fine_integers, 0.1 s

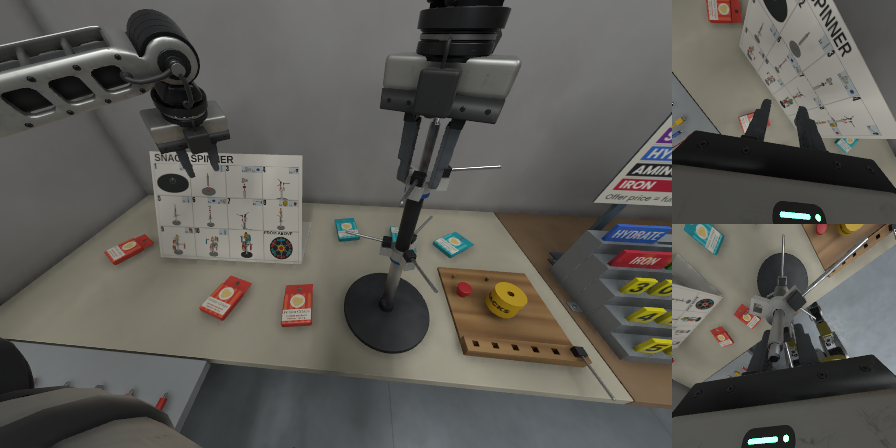R 400 17 372, 0 0 -100, -17 -99 0, 29. L 424 427 303, 21 36 -91, 87 -50 0, 36. Base. Head 20 40. Camera 120 29 506, 72 26 -64, 34 -94 0
40033,1717,37156,-31272,2702,-6,2884,42352,42661,30285,-24905,-14335,-5412,3585,0,0,0,3477,6996

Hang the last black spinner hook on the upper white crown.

40028,1721,37458,-31281,2690,-2,2884,42351,42661,30284,-24905,-14335,-5411,3585,8,5,1,3468,6991
